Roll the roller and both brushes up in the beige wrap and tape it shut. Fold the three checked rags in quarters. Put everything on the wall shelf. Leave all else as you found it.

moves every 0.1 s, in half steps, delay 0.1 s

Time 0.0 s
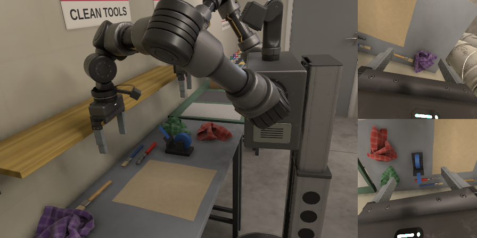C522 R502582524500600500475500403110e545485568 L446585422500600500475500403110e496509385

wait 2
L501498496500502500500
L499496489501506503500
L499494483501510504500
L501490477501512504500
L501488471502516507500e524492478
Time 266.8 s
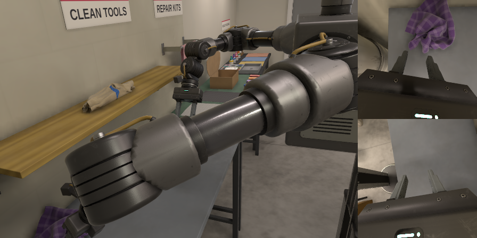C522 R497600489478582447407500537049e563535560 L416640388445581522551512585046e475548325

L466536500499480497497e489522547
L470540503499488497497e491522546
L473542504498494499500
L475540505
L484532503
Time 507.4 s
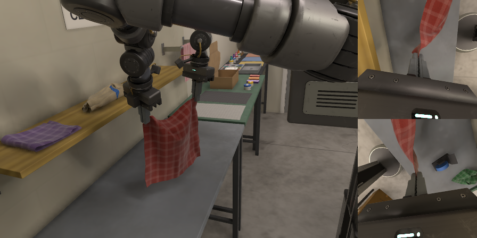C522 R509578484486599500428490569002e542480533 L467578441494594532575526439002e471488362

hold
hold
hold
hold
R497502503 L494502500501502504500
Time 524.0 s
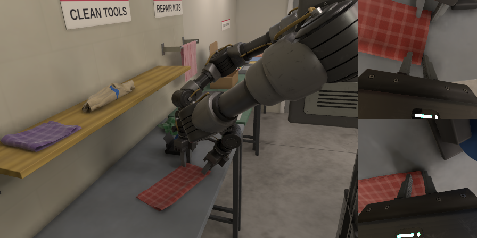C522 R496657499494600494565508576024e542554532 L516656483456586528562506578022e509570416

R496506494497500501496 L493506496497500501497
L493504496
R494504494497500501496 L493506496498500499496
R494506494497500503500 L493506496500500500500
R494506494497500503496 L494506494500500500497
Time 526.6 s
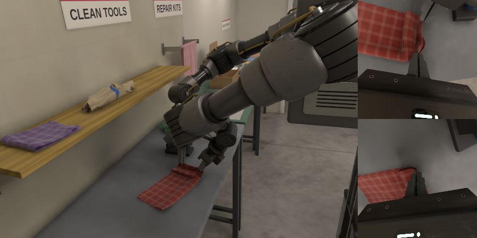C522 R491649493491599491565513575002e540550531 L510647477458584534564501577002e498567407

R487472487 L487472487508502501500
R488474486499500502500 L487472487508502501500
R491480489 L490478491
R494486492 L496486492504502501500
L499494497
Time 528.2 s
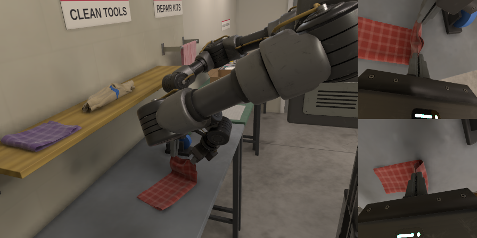C522 R483635484486599490564516575002e535543528 L503634469460578547569493572002e483557391

R479486474500498506500 L481484475507504498500
R478488472498500506500 L479486474507506498500
R476492471498500508500 L477490474507506498500
R476496471499500508500 L475494473507506498500e474464458
R478498472499500508500 L475494473507506498500
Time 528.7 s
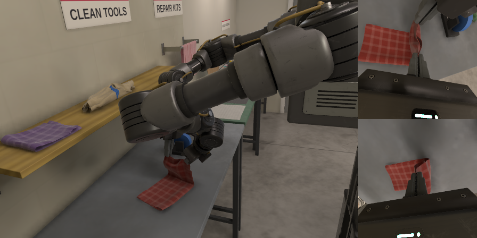C522 R477632477480597490562521576002e532543523 L497630462463576553572487568002e475549380

R477496474499500508500 L477494474507506498500
R482498479500500506500 L484496478505504497500
R488498486 L490496486504502499500
L496498494
R500498500499500502500
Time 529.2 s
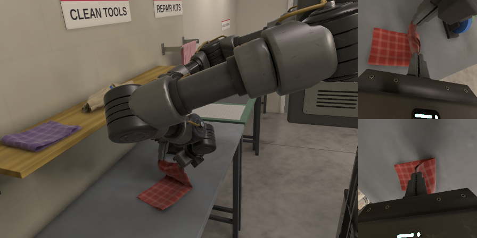C522 R473631471475596490561524576002e530543519 L492629456466574558574483565002e472545372

hold
hold
hold
R496502494 L497502495501502498500
R493504489 L492504491503504499500e498508474
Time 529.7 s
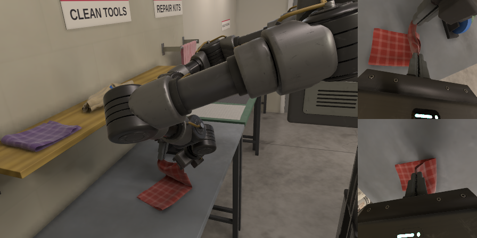C522 R473631471475596489561524576002e530543519 L492629456466574558574483565002e472545372

R489506484501500503500 L484506484504504499500e500518454
R483508480501500504500 L482508477505506497500e501516446
R480510477501500504500 L481510475507508498500e503518438
R480512477501502504500 L481512475507506498500e508524437
R480512477503502505500 L478512476505504497500e507518446
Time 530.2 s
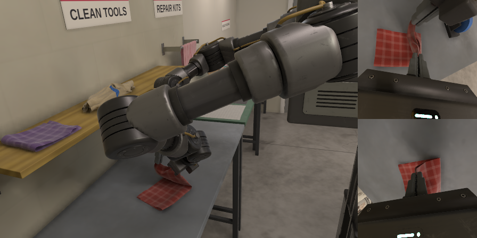C522 R469633466473596490560525576002e528545513 L488631451470572563577479560002e473550357

R482512479503500505500 L480514477505504497500e505508459
R483514480503500505500 L482516477504504499500
R483516482502500507500 L480518477504504499500
R483518480 L482520477504504499500e510516463
R482518479501500504500 L482520477505504497500e516522459
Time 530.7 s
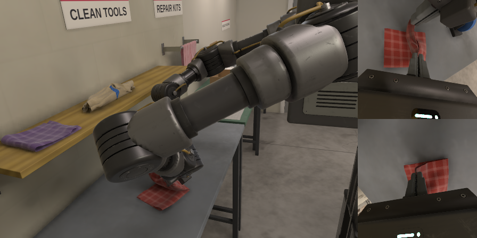C522 R464637461468594492559526576002e526548505 L482636444474570567579476556002e475553347

R483520480502498507500 L482522479503504497500e513518466
R485522482502498507500 L483522480503504497500
R486524485500500506500 L485524480503504499500
R484522484499500508500 L484524484503504499500
R487526483 L486526485503504497500
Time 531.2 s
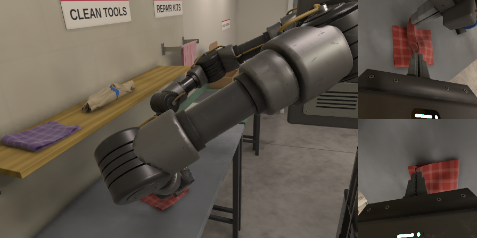C522 R459643455464593493557529577002e526552498 L478642439477568570581473553002e477556341

R488526486500500506500 L487528483503502497500
R488528486 L489530484503502497500
R489530488501498504500 L490530486503504499500
R492522491 L492522491
R495514496 L495514496501502498500
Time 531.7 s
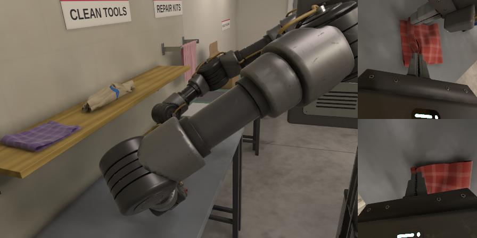C522 R456651451460591492555531577002e527557490 L474650435481567572581470550002e480560339

R499506497499500502500
L501502498500500500500
hold
hold
L500500500
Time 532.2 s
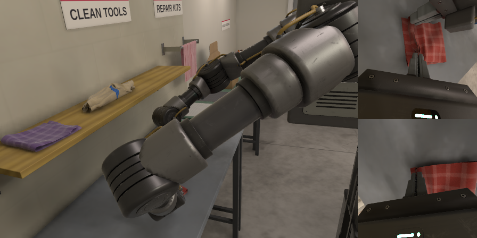C522 R456652451459591492555532577002e527558490 L474651434482567572581469549002e480560339

hold
R498502499
hold
hold
hold
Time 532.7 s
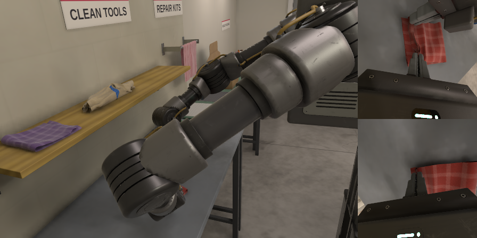C522 R455652451459591492555531577002e527558489 L474651434481567572581469549002e480560339

hold
hold
R497500497 L499500497
R496498494500500500520 L496498494500500500520
R496498494 L494498494
R495500496 L495498496
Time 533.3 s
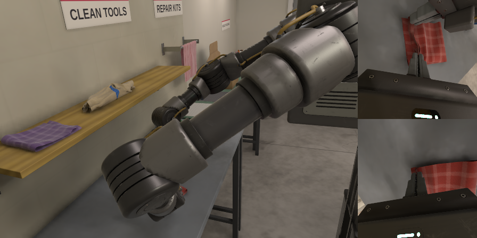C522 R455652450459591492555531577008e527558488 L473651433481567572581469549011e480560339

R497500497 L497500497
R497498497 L499498497
L499498497
R499498496 L497498497
R499498496 L497500497
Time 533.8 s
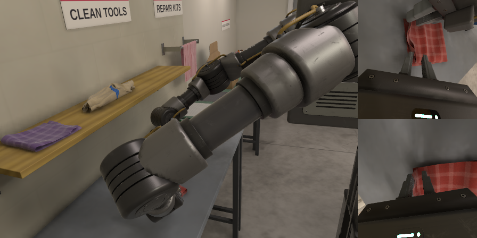C522 R454652449459591492555531577022e527558486 L472651433482567572581469549022e480559338

R497498497 L497498497500500500503
R495490496 L496492494
R496480494500500500504 L490482491500500500506
R496468494502500501500 L485470482
R499462496504502499508 L481460473500502500500e490460473
